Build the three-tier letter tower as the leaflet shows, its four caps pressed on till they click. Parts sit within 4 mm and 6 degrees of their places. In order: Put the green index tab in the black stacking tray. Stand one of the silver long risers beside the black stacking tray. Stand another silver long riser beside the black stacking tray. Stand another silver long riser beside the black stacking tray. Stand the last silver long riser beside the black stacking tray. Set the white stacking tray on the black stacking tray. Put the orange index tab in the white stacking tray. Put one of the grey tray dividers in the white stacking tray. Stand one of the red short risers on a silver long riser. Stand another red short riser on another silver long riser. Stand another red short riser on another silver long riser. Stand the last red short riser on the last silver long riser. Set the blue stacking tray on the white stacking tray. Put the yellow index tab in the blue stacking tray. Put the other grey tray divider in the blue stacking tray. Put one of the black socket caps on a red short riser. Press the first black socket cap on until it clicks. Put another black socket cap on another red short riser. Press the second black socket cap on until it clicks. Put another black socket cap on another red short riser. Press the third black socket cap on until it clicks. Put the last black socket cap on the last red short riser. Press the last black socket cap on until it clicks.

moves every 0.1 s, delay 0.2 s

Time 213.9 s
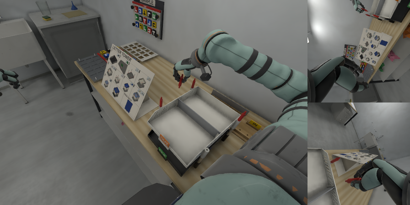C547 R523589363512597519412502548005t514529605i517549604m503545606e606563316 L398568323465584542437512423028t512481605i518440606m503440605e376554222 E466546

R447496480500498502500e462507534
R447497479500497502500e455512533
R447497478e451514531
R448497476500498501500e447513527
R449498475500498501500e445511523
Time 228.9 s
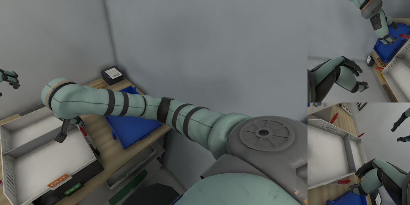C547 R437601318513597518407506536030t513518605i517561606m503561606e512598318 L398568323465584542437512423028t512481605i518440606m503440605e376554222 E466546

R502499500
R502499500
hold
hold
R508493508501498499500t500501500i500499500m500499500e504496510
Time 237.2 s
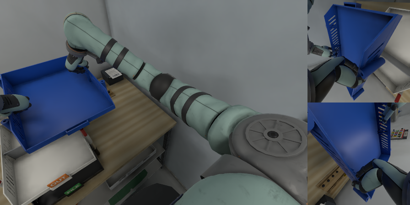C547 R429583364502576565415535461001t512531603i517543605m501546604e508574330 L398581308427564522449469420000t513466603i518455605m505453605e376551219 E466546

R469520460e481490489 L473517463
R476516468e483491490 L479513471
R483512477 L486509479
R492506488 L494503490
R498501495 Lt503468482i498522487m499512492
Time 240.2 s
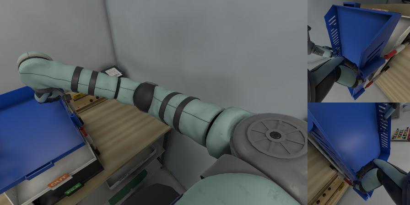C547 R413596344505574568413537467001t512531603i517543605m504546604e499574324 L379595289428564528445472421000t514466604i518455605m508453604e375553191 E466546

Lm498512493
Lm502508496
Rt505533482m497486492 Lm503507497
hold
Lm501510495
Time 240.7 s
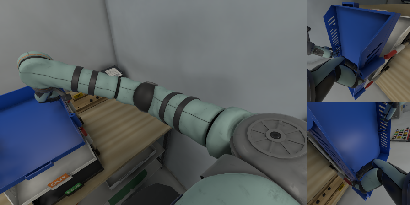C547 R413595344505573568413537467001t512531603i518543605m506545604e500574324 L379595289428564528445472422000t514466604i518455605m503454604e375553191 E466546

Rt506533482m499487493
hold
R501498498503502499500 L502496500500498503500
R501498497503502500500
R501499498503502500500 L502496500500499503500
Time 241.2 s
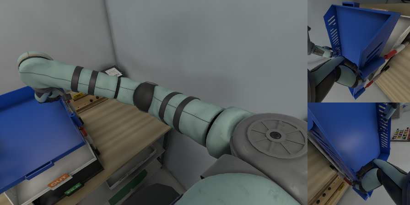C547 R413595344505573568413537467001t513531603i518543605m505545604e500574324 L379595289427563528445472421000t514466604i518455605m504453604e375553191 E466546

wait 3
Lt502469482
hold
R501498498t507533482
hold
hold
R501500498 L502498501
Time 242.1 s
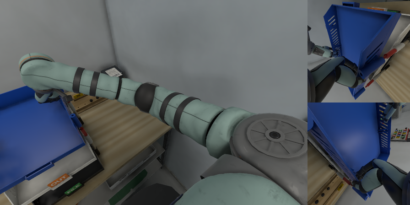C547 R413596344504573569412535467001t513531603i518543605m505545604e500575324 L379595289427562529445472421000t514466604i518455605m504453604e375553191 E466546

R501502498 L502500501499498501500
R501503498 L503501500
R501503498 L503501500
R501504498 L503502500
R501505498 L502503500
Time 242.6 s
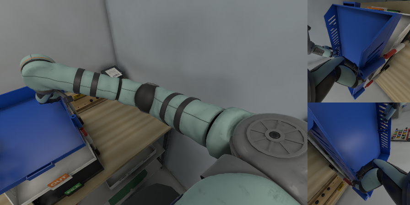C547 R413597344504573568412536467001t513531603i518543605m505545604e501576324 L379596289427562528445472421000t514466604i518455605m504453604e375554191 E466546

R501505498 L502504500
R501505498502502498500 L503504500
R501504498 L503502500
R501502498 L502500500t501469482
hold
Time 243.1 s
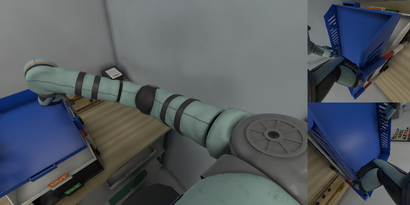C547 R413601344504573568413536467001t513531603i518543605m505545604e501577324 L379600289427562528445472421000t514466604i518455605m504453604e375556191 E466546

hold
Ri497479488m499486492
hold
hold
R501500498t504518493i498489495m500493497 L502498500t500483493i499512495m500505498
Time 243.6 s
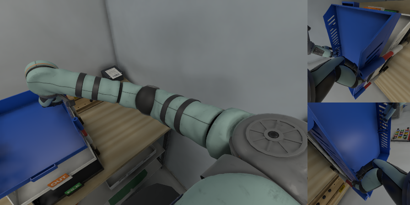C547 R413601344504573568413536467001t513531603i518543605m504545604e501577324 L379601290427562528445472421000t513466604i518455605m504453604e375557191 E466546

R501501498t500501500i499500500m501500500 Lt500499500i500501500m500501500
R501500498t500499500i500501500m501501500 Lt500501500i500499500m500499500
R501499499t501499500i501501500m501502500 L502497500t500501500i499499500m500498500
R501498499t501500499i501502499m500503500 Lt500501499i499498499m500497500
R501497499t501499499i501503499m500503500 L502496500t500501499i500498499m500497500
R502496499t501492500i501514500m500510501 L502494500t500509500i500490500m500491501
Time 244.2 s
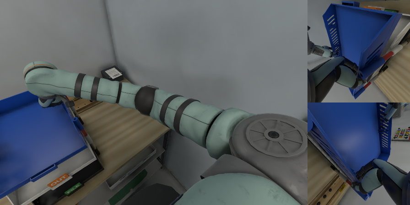C547 R413601344506572569413537468006t512527604i518545605m505547604e500577323 L379600290426562527446471421004t513469604i518452605m504452604e375557192 E466546

R502493499t501490501i500513501m499510501 L502493499t500514500i500489500m500490501
R502487499 L502487499t500510501i500492501
R501480499t500498501 L501480500
R503473500t500502500 L501474501m499499500
R506469502e499479508 L502469503501498498500
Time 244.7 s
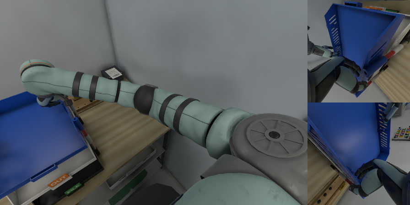C547 R413597344506572570413538469027t513518604i518558605m504558605e499575323 L379596290426561527447471421027t513481604i518441605m504441605e375554192 E466546

R514466508e508476515 L503464507503494495500
R524465515e514481518 L504461512505491492500
R530467519 L505462515506490491500
R533471521t500500501 L504464515507490492500
R535476522 L503471511506491494500
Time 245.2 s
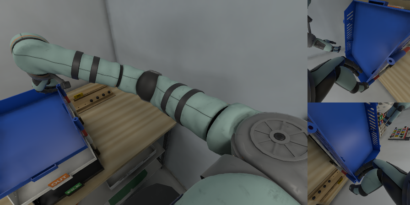C547 R420580348506571570413538469026t513520604i518559605m504558605e505565331 L380579293429567523453480414028t513481605i518441606m503441605e374547197 E466546

R534482521 L503480507504494496500
R528490517 L502489504
R521496512
R512498506 L501498499
hold
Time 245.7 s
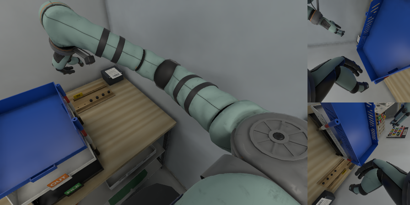C547 R435571358506572570413537469026t513520605i518559605m504558605e516564338 L380568298433571520461490408028t513481605i518441606m503441605e374544201 E466546

hold
R501499499
hold
hold
R503499500 L502498500
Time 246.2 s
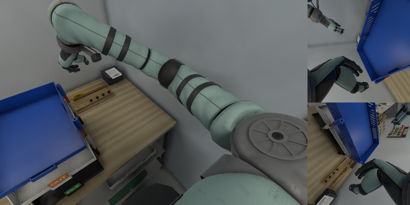C547 R437571360506572570413538469026t513520605i518559605m504558605e517564338 L380568298432571521461490408028t513481605i518441606m503441605e374544201 E466546

R504499501 L503498501
L503499501
R502499500
hold
hold
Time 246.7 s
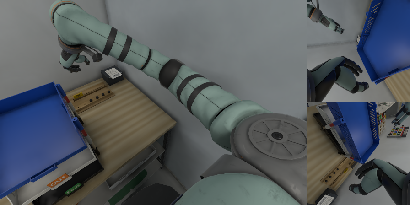C547 R438572360506572570413538469026t513520605i518559605m504558605e518564339 L381568298432571521461490408028t513481605i518441606m503441605e374544202 E466546

hold
B500499504
B500498512
B500497520
B500496528
B500495537
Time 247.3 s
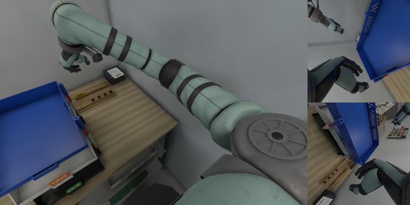C547 R438572360506572570413538469026t513520605i518559605m504558605e519564338 L381568298432571521461490408028t513481605i518441606m503441605e373544203 E466546

B500494545
B500493551
B501493557
B501492563
B500490569
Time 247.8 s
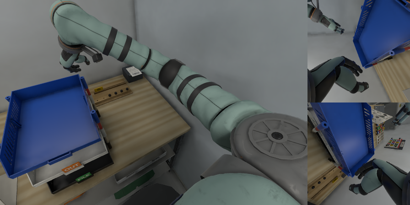C547 R438572360506572570413538469026t513520605i518559605m504558605e518564339 L381568298432571521461490408028t513481605i518441606m503441605e374544202 E466546

B500490573
B501490576
B501489579
B500489581
B500489581
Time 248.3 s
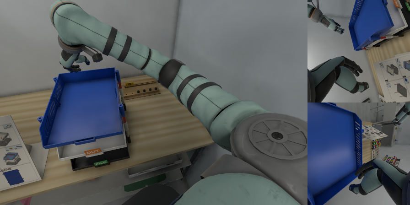C547 R438572360506572570413538469026t513520605i518559605m504558605e518564339 L381568298432571521461490408028t513481605i518441606m503441605e374544202 E466546

B501489582
B501489581
B500489578
B500489576
B501490572
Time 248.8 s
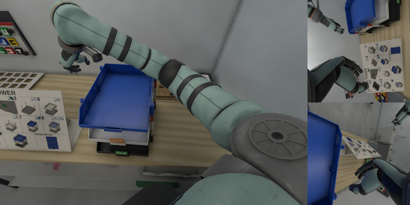C547 R438572360506572570413538469026t513520605i518559605m504558605e518564339 L381568298433571521461490408028t513481605i518441606m503441605e374544202 E466546

B501491568
B500492563
B500492557
B500493550
B500494543
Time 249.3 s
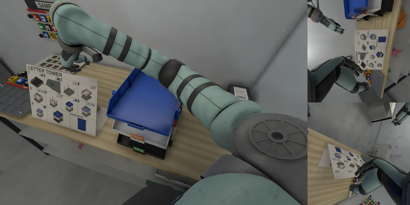C547 R438572360506572570413538469026t513520605i518559605m504558605e518564339 L381568298433571521461490408028t513481605i518441606m503441605e374544202 E466546

B500495536
B500496528
B500497520
B500498511
hold
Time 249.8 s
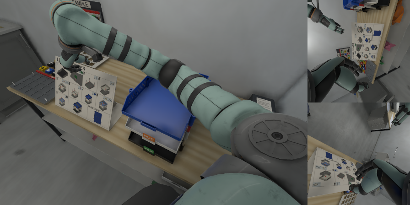C547 R438572360506572570413538469026t513520605i518559605m504558605e518564339 L381568298432571521461490408028t513481605i518441606m503441605e374544202 E466546

hold
R508499509499504500500
R516500519498508501500
R524501529496512501500
R531502536495516501500
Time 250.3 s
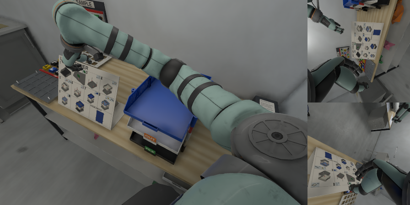C547 R441572364510573568411537474026t513520605i518559605m504558605e520564340 L381568298432571521461490408028t513481605i518441606m503441605e374544202 E466546

R536502538495518501500
R538502536495518502500
R539502533496517502500
R540502532496517502500
R542501530496517503500
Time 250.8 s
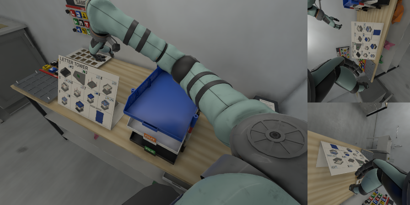C547 R460574383528579554406533500026t513520605i518559605m504558605e531563343 L381568298432571521461490408028t513481605i518441606m503441605e374544201 E466546

R543502529496518503500e521502502
R544503527496518503500e520503501
R545503525496517503500
R546504523497517504500
R547505522497518504500
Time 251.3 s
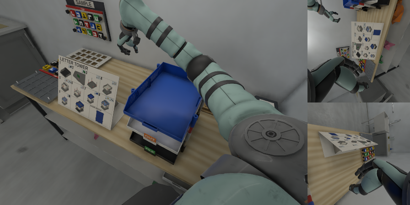C547 R483577399538585536408529528026t513520605i518559605m504558605e544563344 L381568298432571521461490408028t513481605i518441606m503441605e374545202 E466546

R547505521497517504500
R547506520498517504500
R548506518498518504500
R548507516498517504500
R548508515499517505500
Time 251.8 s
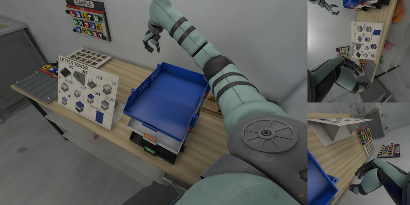C547 R509581411540590518421524556026t513520605i518559605m504558605e557564343 L381568298432571521461490408028t513481605i518441606m503441605e374545201 E466546

R549510514499517505500
R549511512499517505500
R549512510499518505500
R549514508500518505500
R548515507500517505500
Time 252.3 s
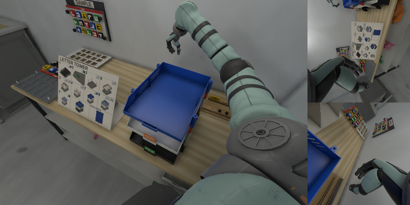C547 R535587418534594503441519578026t513520605i518559605m504558605e570565340 L381568298432571521461490408028t513481605i518441606m503441605e373545202 E466546

R548517506501517505500
R548519504501517504500
R547521502501517504500
R545522500502518505500
R544525498502518505500
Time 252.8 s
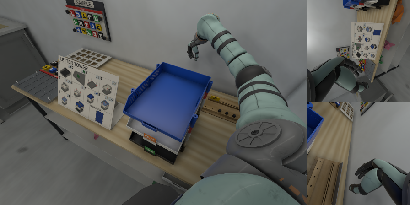C547 R561598422524597494468514594026t513520605i518559605m504558605e582567335 L380568298432571521461490408028t513481605i518441606m503441605e373545202 E466546

R543527496502517504500
R540529494503517504500
R538531492503517504500
R536534490503517504500
R533536488504517504500
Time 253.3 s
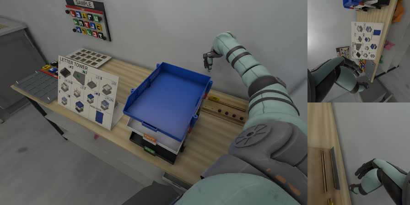C547 R586617420511599492503508600026t513520605i518559605m504558605e591572328 L380568298432571521461490408028t513481605i518441606m503441605e373545202 E466546

R529538486504517504500
R526539484504517503500
R523541483504518503500
R519540482504517503500
R514532485504513502500
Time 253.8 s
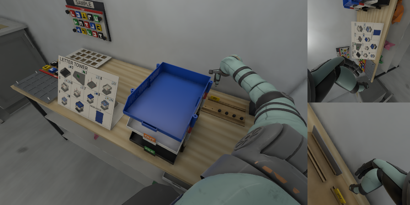C547 R599637413502600496532503595026t513520605i518559605m504558605e596581319 L380568298432571521461489408028t513481605i518441606m503441605e373545202 E466546

R509523489503509501500
R503512493501505500500
hold
R500498498500500500500
hold
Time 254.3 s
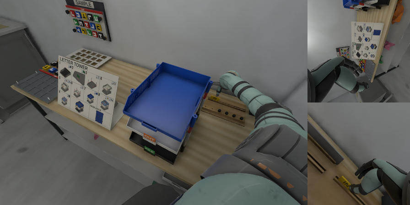C547 R604649409500600500546500589026t513520605i518559605m504558605e596587316 L380568299432571520461489408028t513481605i518441606m503441605e373545202 E466546

hold
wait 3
R499498499
R497497499
hold
hold
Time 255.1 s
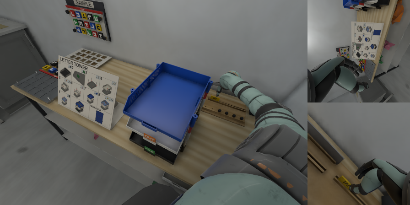C547 R604649409500600500546500589026t513520605i518559605m504558605e597587316 L380568299432571520461489408028t513481605i518441606m503441605e373545202 E466546

hold
R497506498
R496514498
R497517498
R498515499
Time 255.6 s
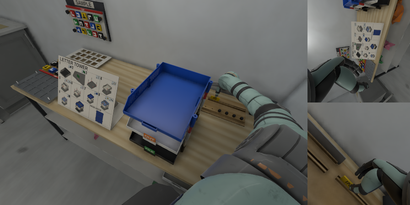C547 R602652408500600500546500589026t513520605i518559605m504558605e595588316 L380568299432571521461489408028t513481605i518441606m503441605e373545202 E466546

R499511499
R500506498
hold
hold
hold
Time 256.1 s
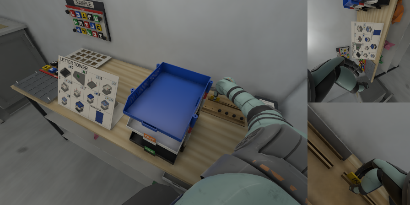C547 R602658408500600500546500589026t513520605i518559605m504558605e592591317 L380568299432571521461489408028t513481605i518441606m503441605e373545202 E466546

R500498499t500509500i500495500m499495501
hold
Rt501509500i500495501m500495501
Rt501507499i500495500m500494500
Ri500495500m500494499
Rt500503500i500495500m500494499
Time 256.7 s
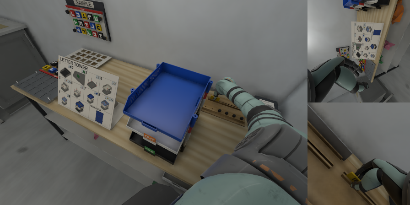C547 R602658408500600500546500589011t513529605i518554606m503553606e592591317 L380568299432571520461489408028t513481605i518441606m503441605e373545202 E466546

Ri500495500
Rm500497499
Rm501495499
Ri499496499m501494498
Rt500501499i499495498m501493497
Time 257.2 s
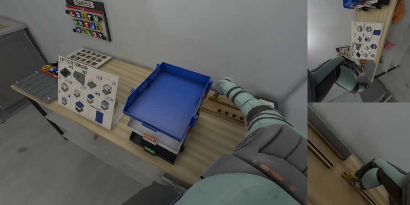C547 R602658408500600500546500589002t513532605i518547606m504546606e592591317 L380568299432571520461489408028t513481605i518441606m503441605e373545202 E466546

Rt499502498m500493496
R499497498
R499492498t499505498m499496497
R500486498t499507498i500499499m499497498
R500483499
R500481499
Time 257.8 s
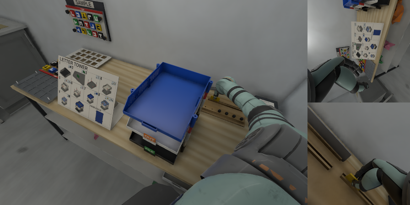C547 R602655408500600500546500589001t513531604i517545605m503544604e594590316 L380568298432571520461489408028t513481605i518441606m503441605e373545202 E466546

R499477500
R497473502500499500500
R493463503500497500500
R489453504500496500500
R486449503500496499500
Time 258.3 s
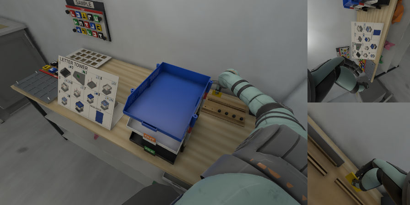C547 R600642409500600500544500590000t513532604i518546605m502544604e598584315 L380568299432571520461489408028t513481605i518441606m503441605e373545202 E466546

R484449501500496499500
R480449499500496499500
R477450497500496499500
R474452495500496500500
R472455492500496500500
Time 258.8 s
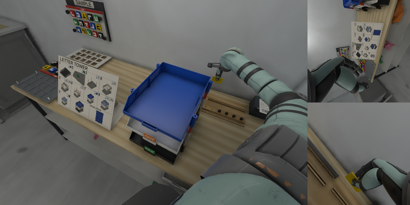C547 R591615410502600501537498593000t513532604i518546605m502544604e603573316 L380568299432571520461489408028t513481605i518441606m503441605e373545202 E466546

R469457490500496499500
R466459488500497499500
R463462486499497500500
R461464485499496500500
R460467483500496500500
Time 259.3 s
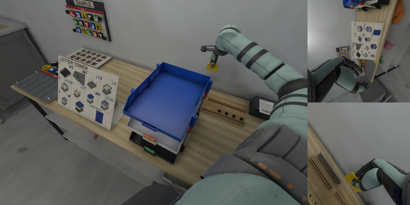C547 R571592404504600501530498595000t513532604i518546605m502544604e603563319 L380568299432571520461489408028t513481605i518441606m503441605e373545202 E466546

R459470481500496500500
R458473479500496500500
R457475478500496500500
R456478477500496500500e484493515
R455480476500496500500e482495516
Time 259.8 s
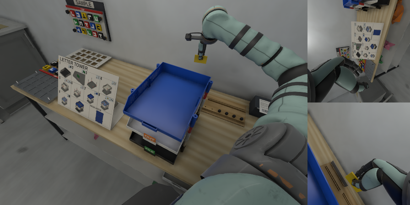C547 R551579395505600502523497597000t513532604i518546605m502544604e599555324 L380568299432571520461489408028t513481605i518441606m503441605e373545202 E466546

R454483475500496500500e478495518
R454485474499496499500
R455487474499496500500
R455487473500496500500
R455490471500495500500
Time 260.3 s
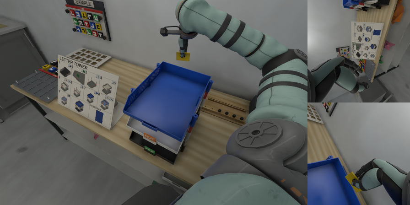C547 R527570382507600503516496599000t513532604i518546605m502544604e588550333 L381568298432571520461489408028t513481605i518441606m503441605e373544202 E466546

R455492471500495500500
R456493470500496500500e468479514
R458494470500496500500e469471510 Le499499500
R467496475500497500500e474474506
R477498481500498500500e479484504
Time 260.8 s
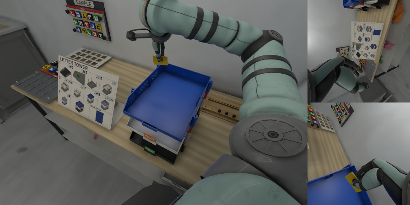C547 R503567367508600505508495600000t513532604i518546605m502544604e571540341 L380569298432571521461490408028t513481605i518441606m503441605e374544202 E466546

R488497489e489491502
Re496498501
hold
hold
hold
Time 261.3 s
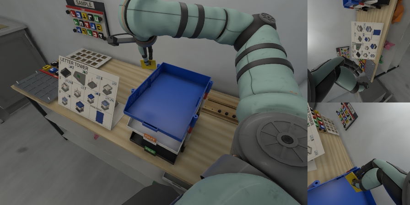C547 R496567362508600505507495600000t513532604i518546605m502544604e565535342 L380569298432571521461490408028t513481605i518441606m503441605e374545202 E466546

hold
hold
R501499499
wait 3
B499502495
B497507484
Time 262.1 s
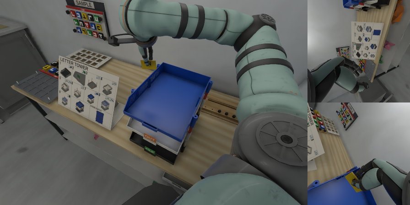C547 R497567362508600505507495600000t513532604i518546605m502544604e566535342 L380569298432571521461490408028t513481605i518441606m503441605e374545202 E466546

B494513471
B492518459
R499497494 B490522448
B488526439
B487530432
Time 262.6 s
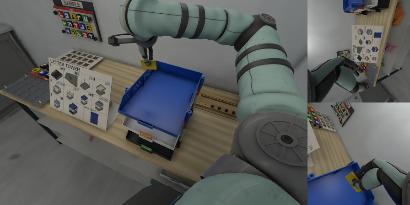C547 R497567361508600504507495600000t513532604i518546605m502544604e567535338 L380569298432571520461489408028t513481605i518441606m503441605e372544202 E466546

B487532428
B486532426
B486532425
B487532427
B488530431
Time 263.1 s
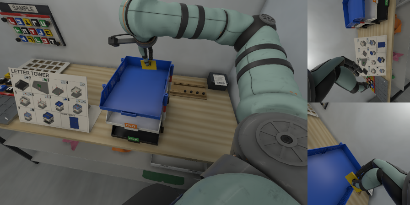C547 R497567362508600505507495600000t513532604i518546605m502544604e568535338 L380569299432571520461490408028t513481605i518441606m503441605e372545204 E466546

B489527438
B490523447
B491518457
B494513469
B496508482
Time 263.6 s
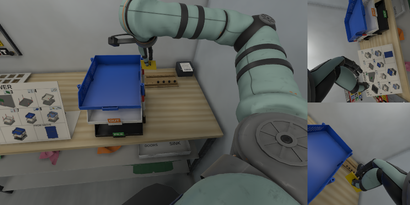C547 R497567362508600505507495600000t513532604i518546605m502544604e567535341 L380569299432571521461490408028t513481605i518441606m503441605e373545204 E466546

hold
hold
R492503496500498500500 B500500500
R480508489500496500500e482497504
R468513483499494501500
